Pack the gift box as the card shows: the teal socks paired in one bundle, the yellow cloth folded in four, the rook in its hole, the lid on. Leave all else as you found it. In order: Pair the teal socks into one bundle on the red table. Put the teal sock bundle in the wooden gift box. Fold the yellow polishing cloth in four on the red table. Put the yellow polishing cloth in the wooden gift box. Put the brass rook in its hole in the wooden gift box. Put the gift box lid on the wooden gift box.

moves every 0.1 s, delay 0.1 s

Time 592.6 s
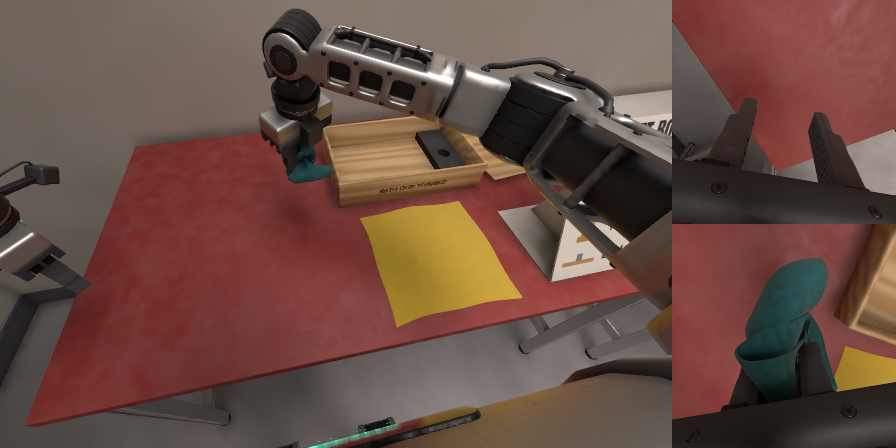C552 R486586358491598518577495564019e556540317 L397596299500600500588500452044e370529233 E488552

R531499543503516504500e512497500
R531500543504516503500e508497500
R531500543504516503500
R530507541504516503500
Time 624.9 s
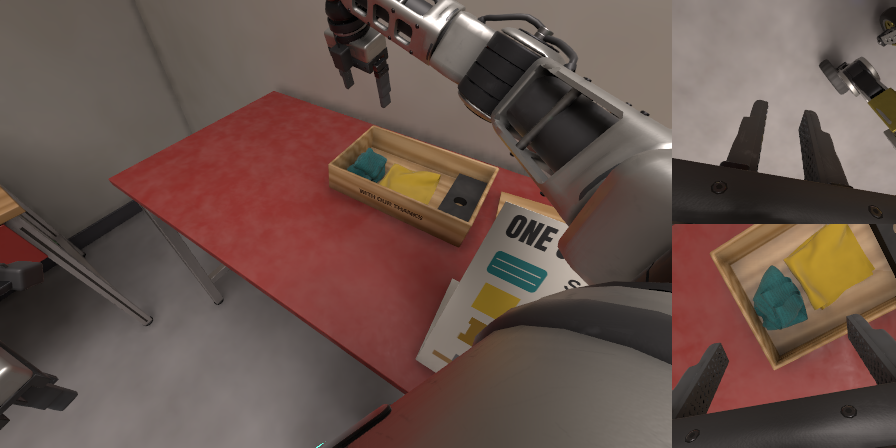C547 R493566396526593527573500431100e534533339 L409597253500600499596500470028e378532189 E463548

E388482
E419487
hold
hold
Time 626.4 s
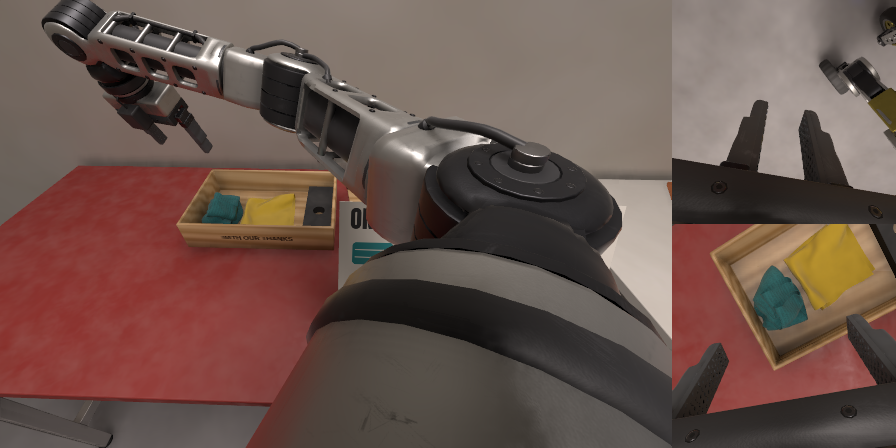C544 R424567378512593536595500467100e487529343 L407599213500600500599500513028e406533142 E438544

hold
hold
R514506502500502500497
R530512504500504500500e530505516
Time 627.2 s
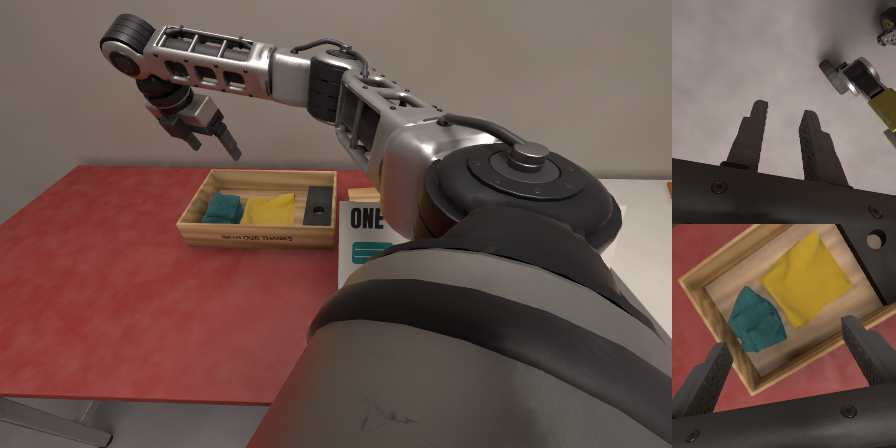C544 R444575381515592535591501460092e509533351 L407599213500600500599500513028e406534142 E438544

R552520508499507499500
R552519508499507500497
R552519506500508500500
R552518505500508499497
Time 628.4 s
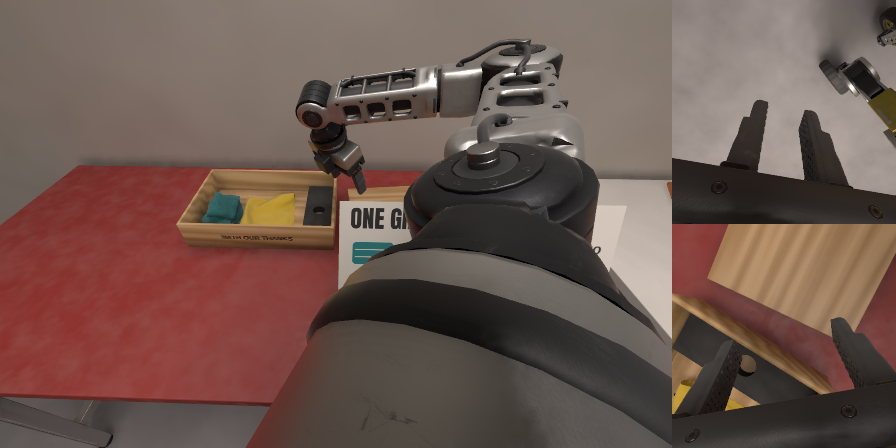C544 R514596381533591524561499420076e563527341 L407599213500600500599500513028e406534142 E438544

R548505487500519499500
R547504485500519499497
R545503485500520499500
R545503485500519499500
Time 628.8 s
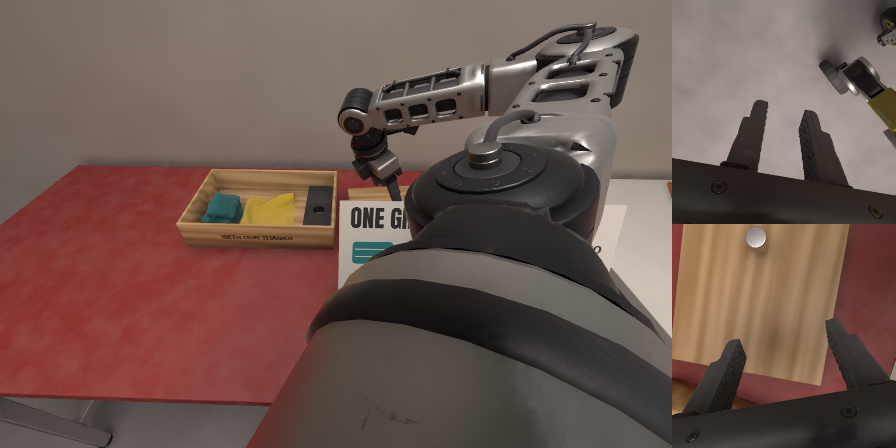C544 R535597375539591514535500406068e573522332 L407599213500600500599500513028e406533142 E438544

R545503486500519499500e520493479
R544503485500519499496
R543503485500519499500
R543504485500519498500
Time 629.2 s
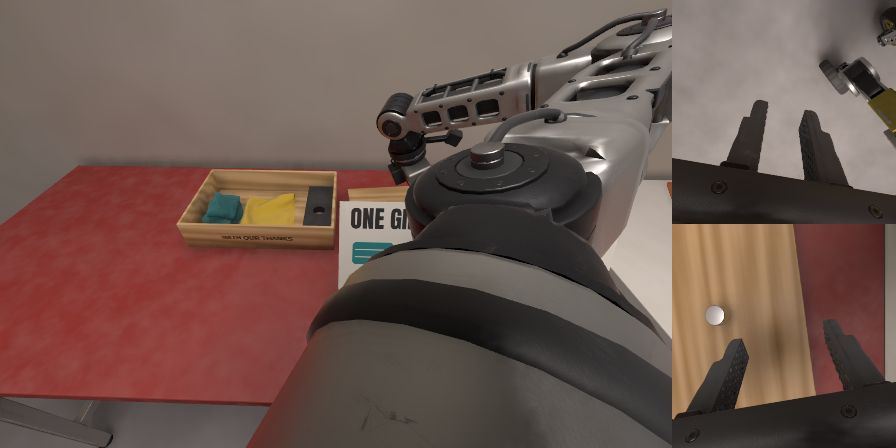C544 R555599368542590502507499400064e581518323 L407599213500600500599500513028e406534142 E438544

R542505484500519499500
R541507484500519499497
R540508484500520499500e510499484
R538510484500519499500e508501487
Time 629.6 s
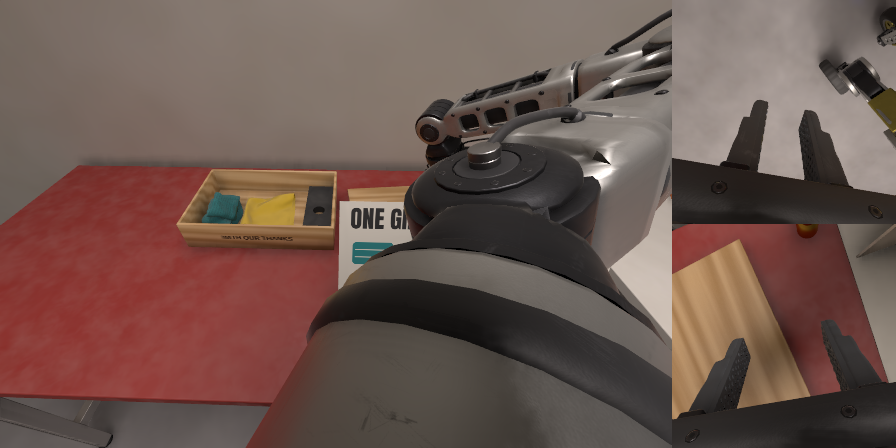C544 R573602361543590490477500403061e586516315 L407599213500600500599500513028e406534142 E438544

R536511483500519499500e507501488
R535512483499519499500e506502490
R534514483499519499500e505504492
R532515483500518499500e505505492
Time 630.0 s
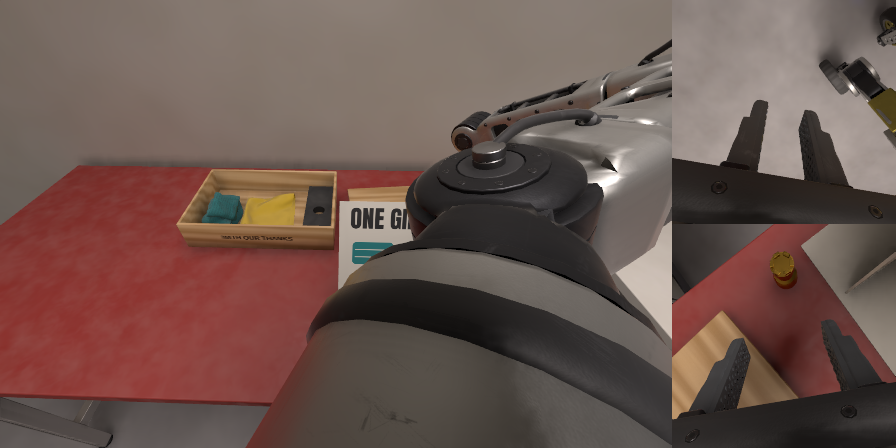C544 R589607354539589477450499414061e589517311 L407599213500600500599500513028e406534142 E438544

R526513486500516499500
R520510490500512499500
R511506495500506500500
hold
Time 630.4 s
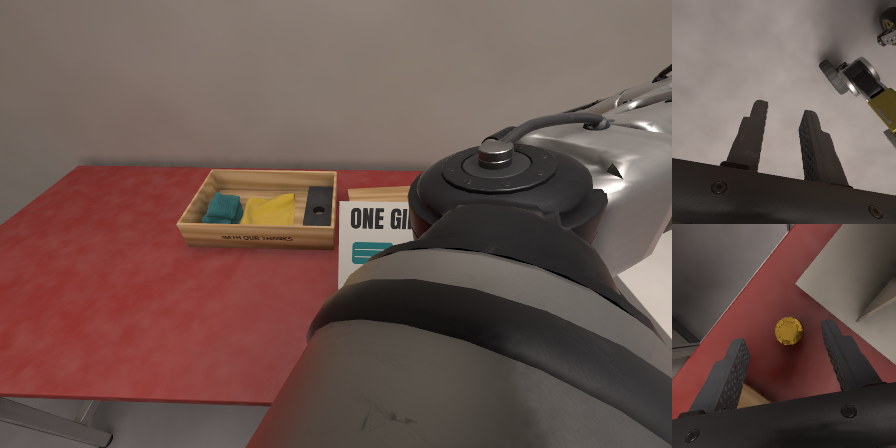C544 R599612348534589469432500426061e590519309 L407599213500600500599500513028e406534142 E438544

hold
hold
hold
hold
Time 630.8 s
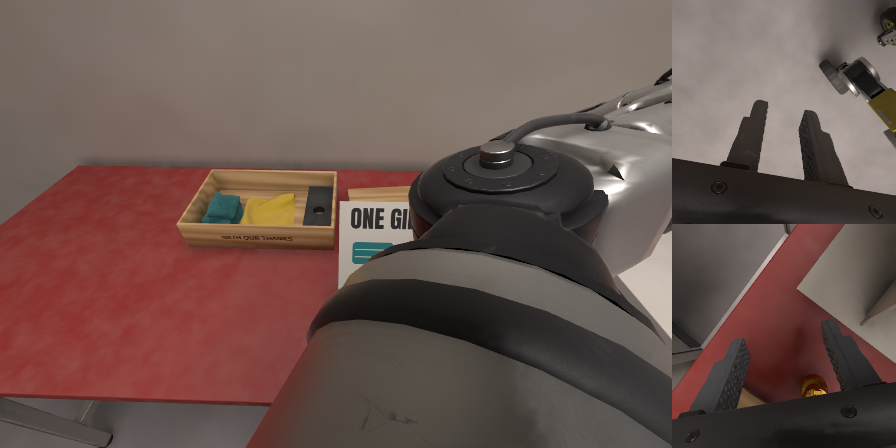C544 R600612348534589469432500426061e590519309 L407599213500600500599500513028e406534142 E438544

R488499505500495500500
R476499511500489500500
R466498516500484500500
R463498518500482500500e492502515
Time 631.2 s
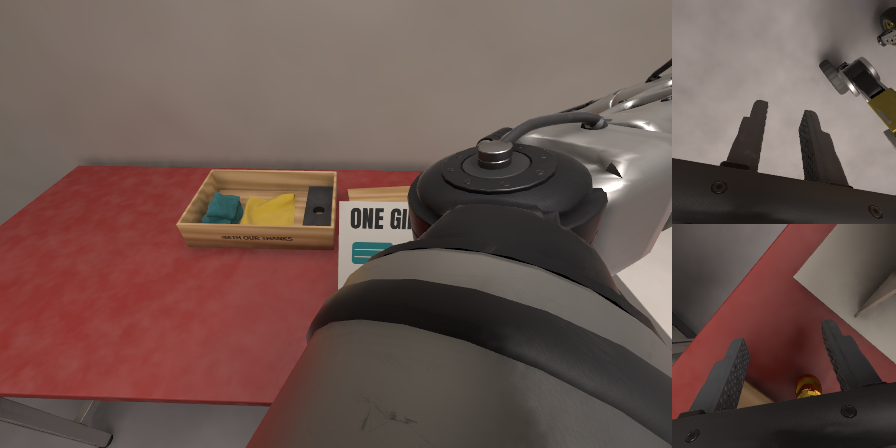C544 R593612351537589473441500419061e588518313 L407599213500600500599500513028e406534142 E438544

R466499516500484500500
R474499513500488501500
R486499507500494501500
hold
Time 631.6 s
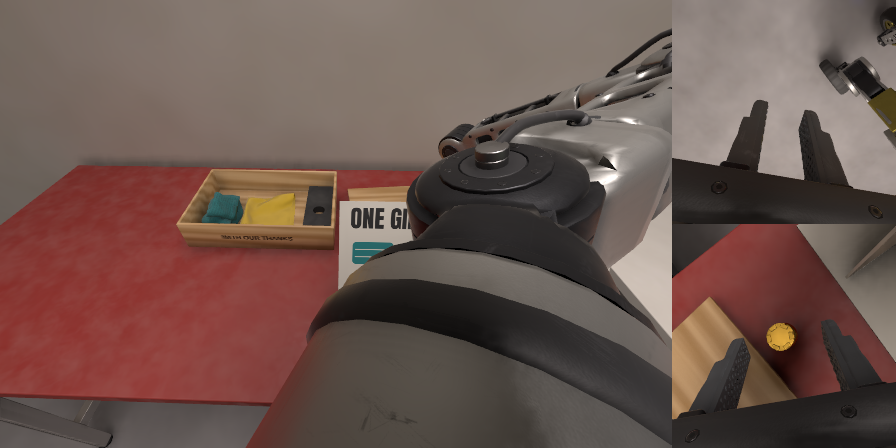C544 R580611358541589481459500409061e585519318 L407599213500600500599500513028e406533142 E438544

hold
hold
R505511500
R510521499
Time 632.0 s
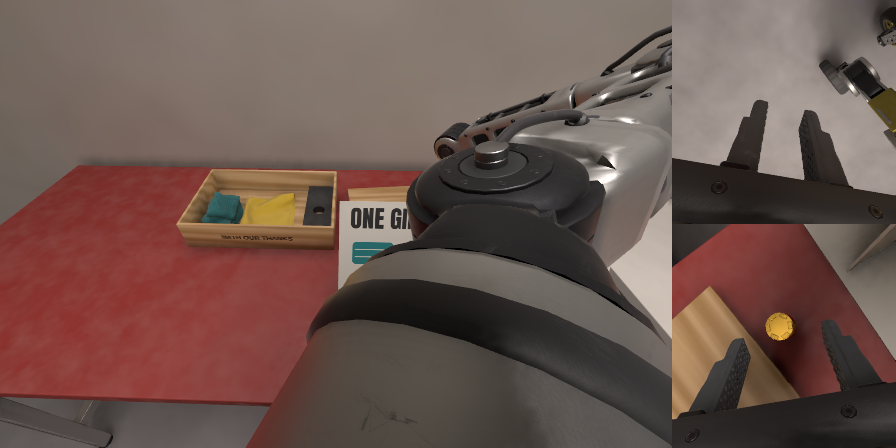C544 R580613358541589481459500409061e585520318 L407599213500600500599500513028e406534142 E438544

R512524498
R510521497
R505512498
hold
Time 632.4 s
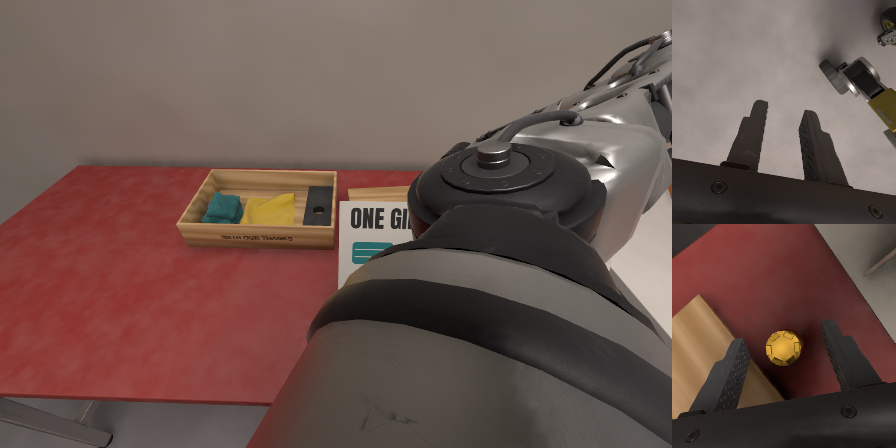C544 R584621357541589481459500409061e583522321 L407599213500600500599500513028e406533142 E438544

R500500500
R500500499500500500460
R500500500500500500460
R500500500500500500460
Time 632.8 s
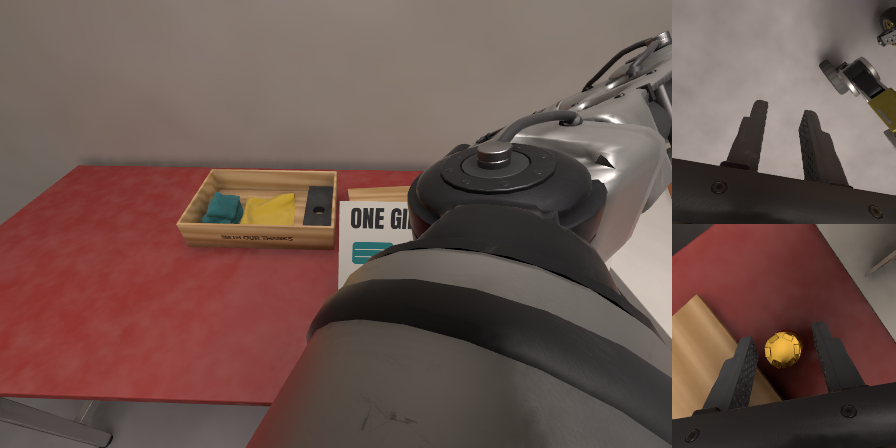C544 R584621357541589481459500409025e583522321 L407599213500600500599500513028e406533142 E438544

R500500500500500500490
R500500500500500500490
R500500500500500500490
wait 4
R500486502
R498472506500498500500e507492488
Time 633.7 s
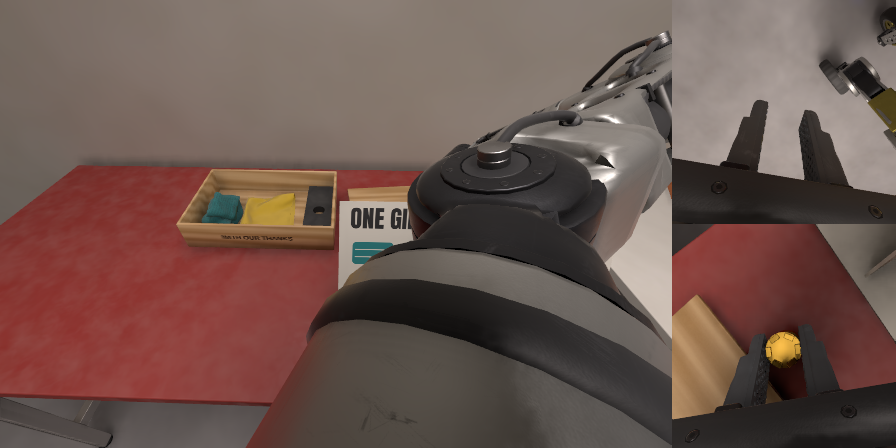C544 R584621357541589481459499409025e584521320 L407599213500600500599500513028e406534142 E438544

R490464513500493500500e505493491
R481462521500488499500
R476464527500484499500
R472469529500482500500
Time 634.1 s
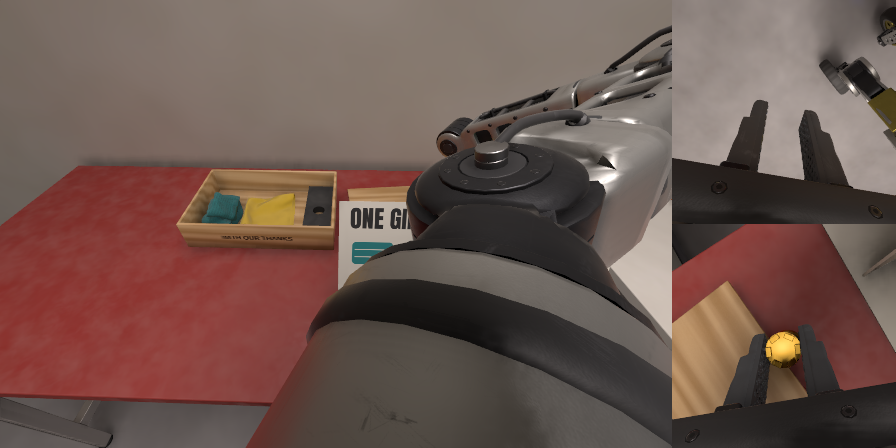C544 R579605364544589487472500404025e584518319 L407599213500600500599500513028e406534142 E438544

R469474527500482500500
R466479523500482500500
R461485519500482500500
R457491516501482500500e487508517
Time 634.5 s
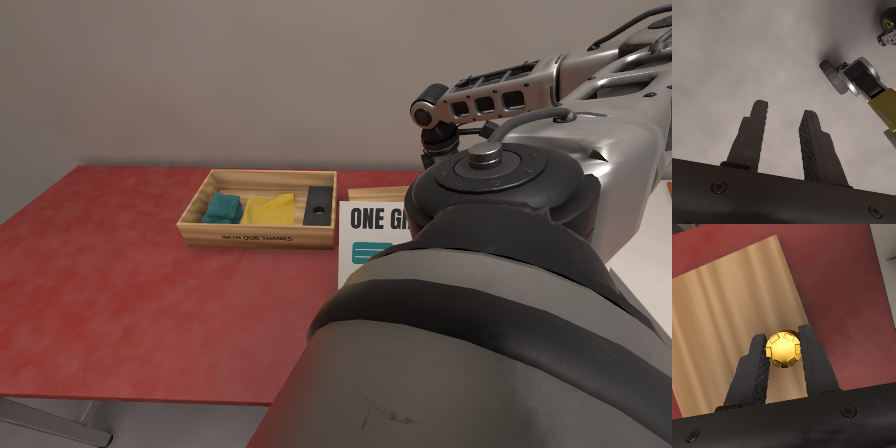C544 R565595375545589499499500400025e580518324 L407599213500600499599500513028e406534142 E438544

R454496513501482500500e486511518
R453498511500482500500
R452499511500482500500
R451500510500482500500
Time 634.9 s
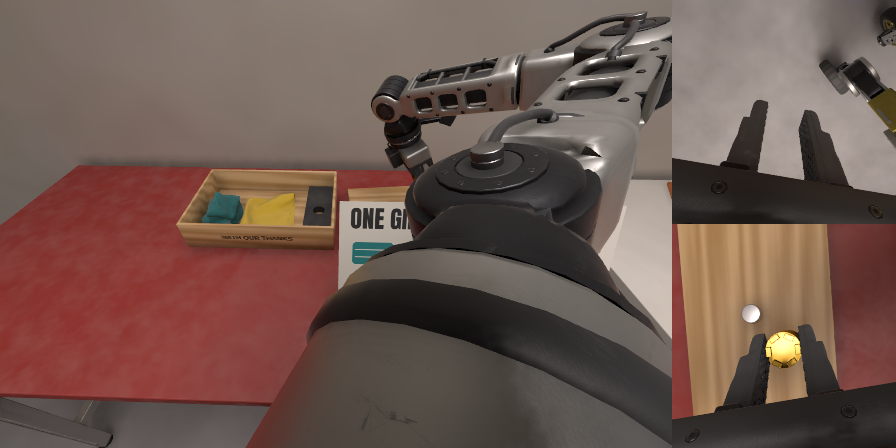C544 R544593381544589512526500403025e573522333 L407599213500600500599500513028e406534142 E438544

R451499510500481500500
R451499510500481500500
R451500509500482500500
R451500509501482500500
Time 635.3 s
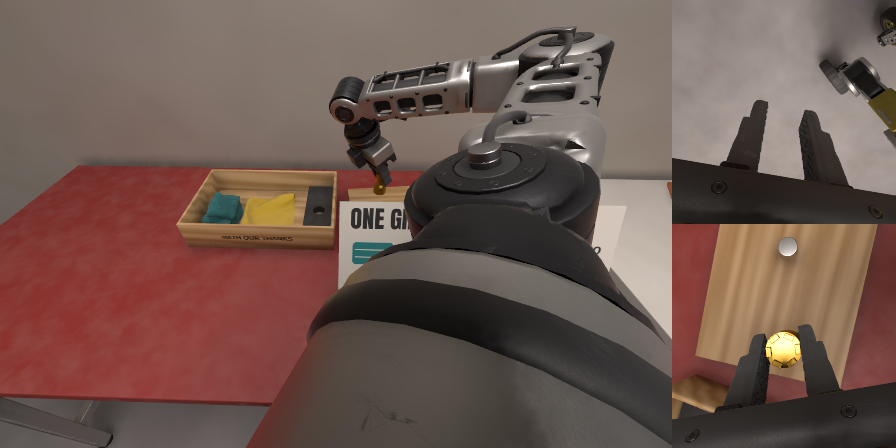C544 R523593386539589523552499415025e562527342 L407599213500600500599500513028e406534142 E438544

R451499510501482500500
R451499510500482501500
R452502509500482501500
R455507508500484500500
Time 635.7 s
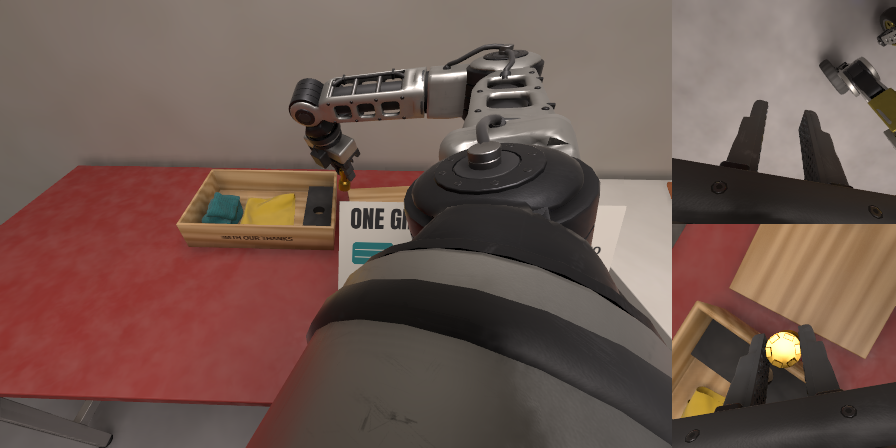C544 R502594390531589533573500432025e550533348 L407599213500600500599500513028e406534142 E438544

R467519506500488500500
R482529503500493500500
R494531501
R499526500
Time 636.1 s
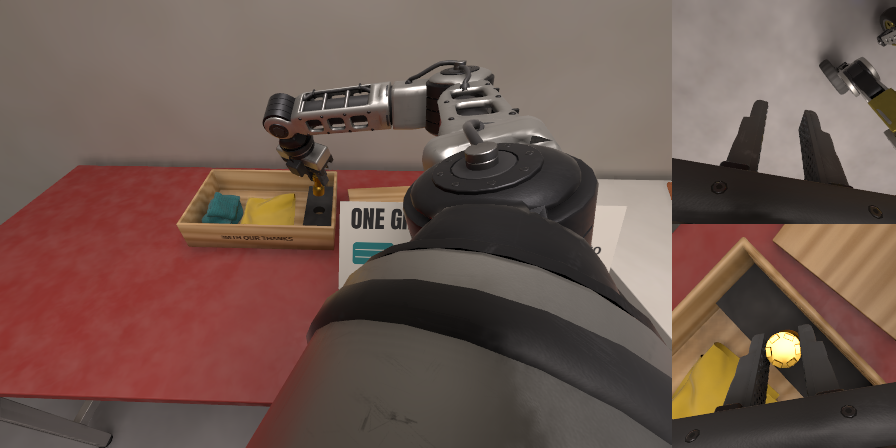C544 R490603393526589537583499444025e541538350 L407599213500600500599500513028e406534142 E438544

R500515500
hold
hold
hold
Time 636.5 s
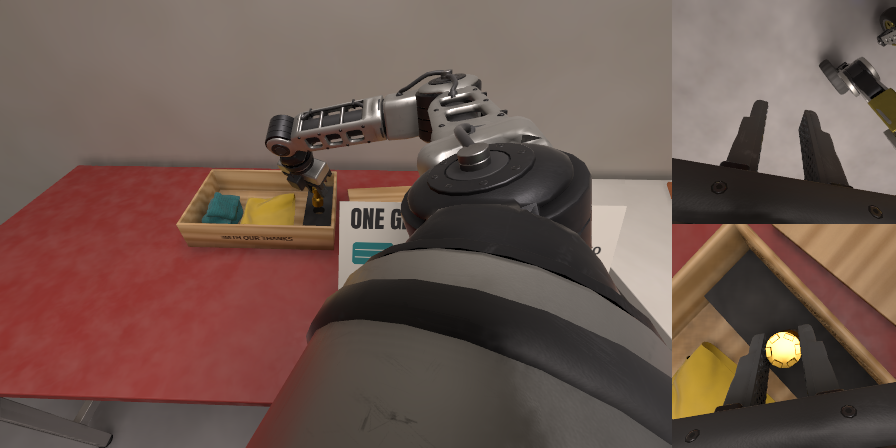C544 R489609393526589537583500444025e541539350 L407599213500600500599500513028e406534142 E438544

hold
R501507498
R501514498e496501501
R500516498e495502501
R499511499e498502500
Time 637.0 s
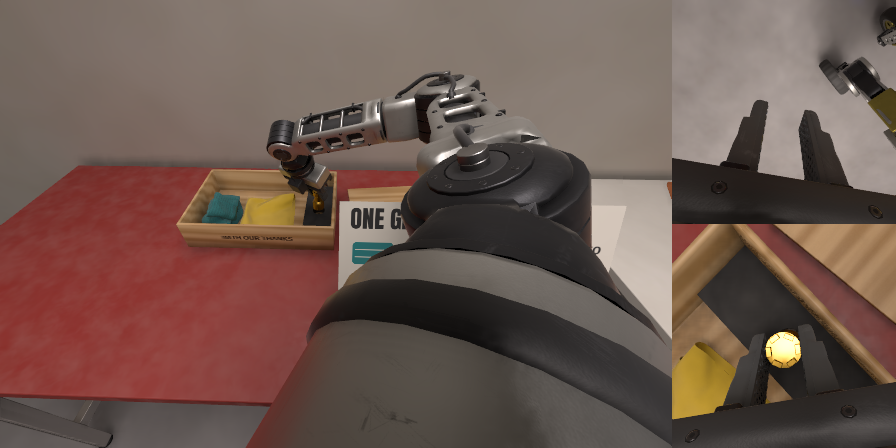C544 R490613392526589537583499444025e539539350 L407599213500600500599500513028e406534142 E438544

R501507499e499501500
hold
hold
hold
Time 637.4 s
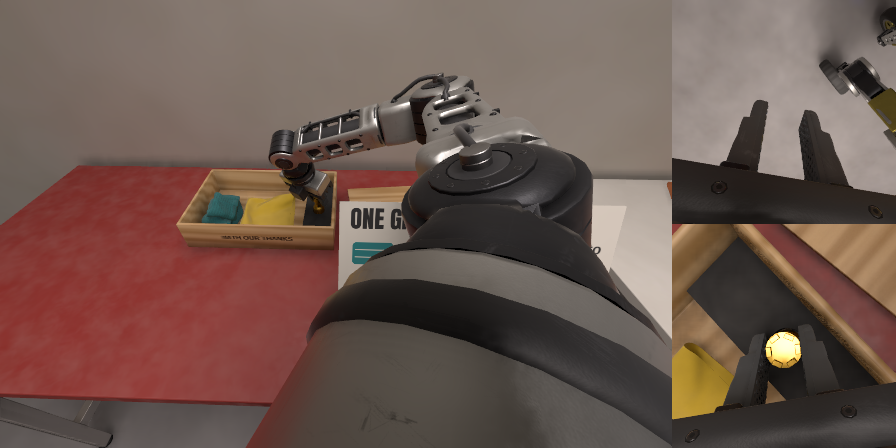C544 R490616392526589537583500444025e539540350 L407599213500600500599500513028e406534142 E438544

R500507500
R500513500
R500510500
R499504500500500500510
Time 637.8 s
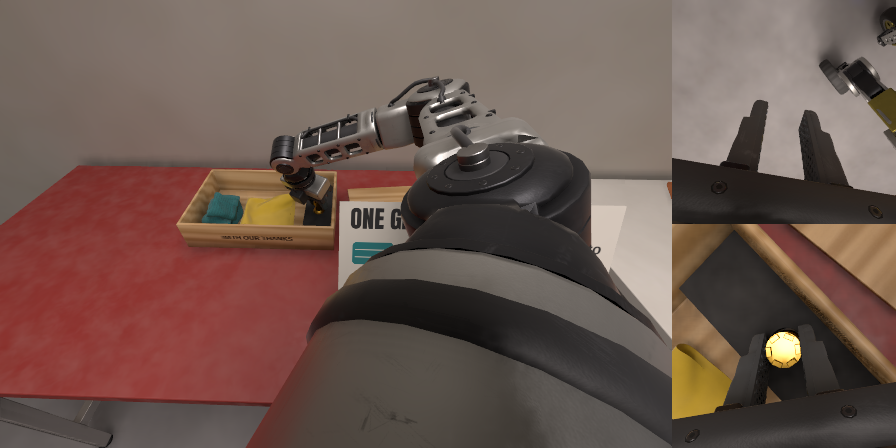C544 R490620392526589537583499444025e538541350 L407599213500600499599500513028e406534142 E438544

hold
hold
hold
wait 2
R500487498
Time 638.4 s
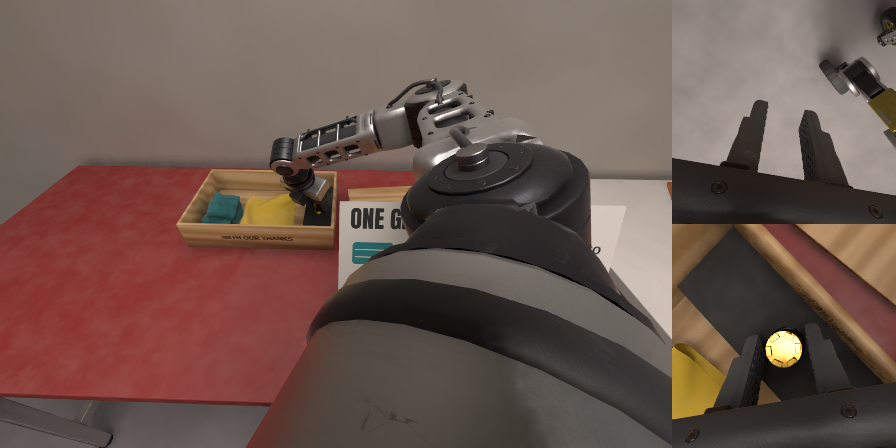C544 R490620392526589537583499444035e538541350 L407599213500600500599500513028e406534142 E438544

R499473497
R502462496500499500500
R508459496499497501507
R524470499498494501500
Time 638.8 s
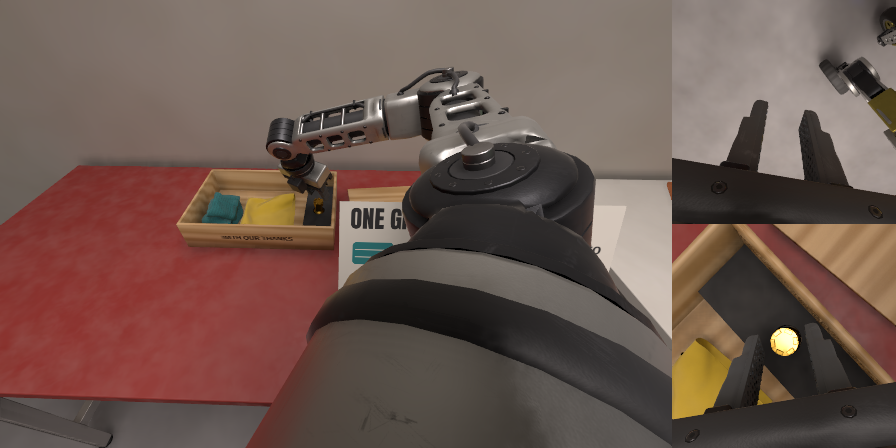C544 R491605391524589538584500446043e544536349 L407599213500600500599500513028e406534142 E438544

R539484501496491501507
R547494502495489501500
R548497502496489501505
R548499502496489502500
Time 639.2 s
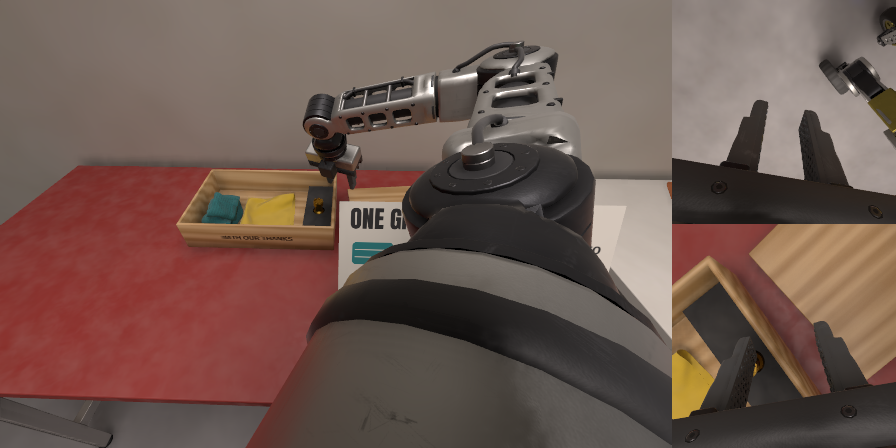C544 R510601391517592536591499459055e562527342 L407599213500600500599500513028e406534142 E438544

R549502502495489502504e534483475
R548505502496490501500e530487475
R547509502496491501500
R546514502496492501500
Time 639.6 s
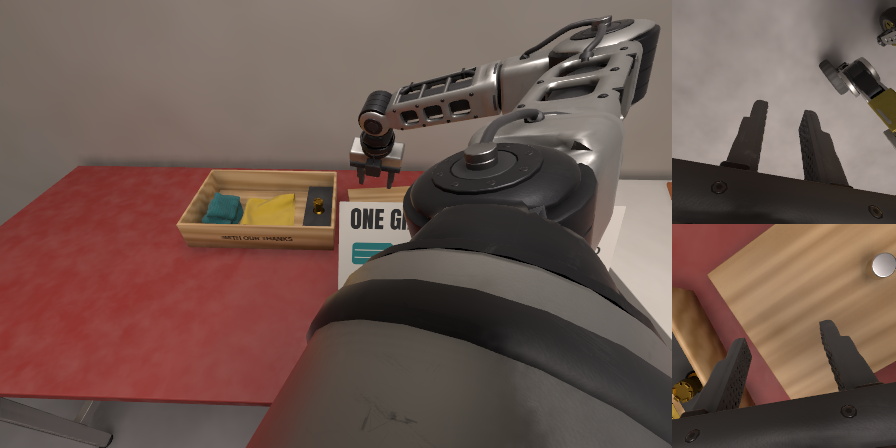C544 R531603392509594532597499474059e575521331 L407599213500600500599500513028e406534142 E438544

R546518502497492501500
R545521502497493501500
R542521502498494501500
R534518502498495500500
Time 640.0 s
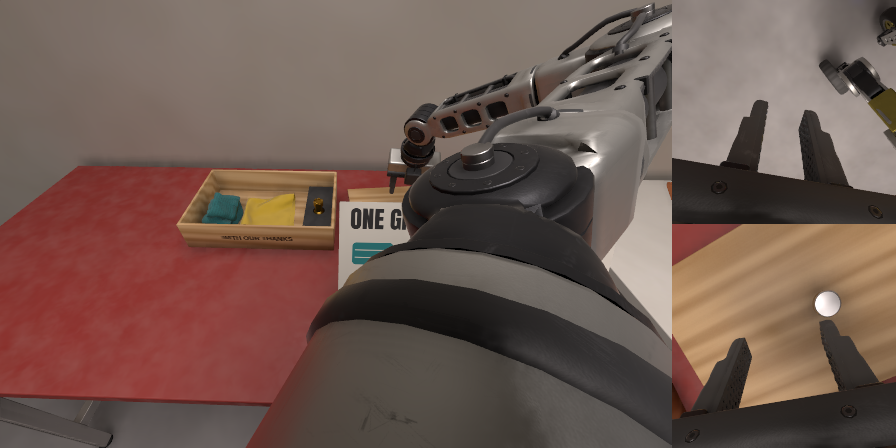C544 R550612392504596528599500484059e579518326 L407599213500600500599500513028e406534142 E438544

R525513501499496500500
R512507500
R504502500
hold
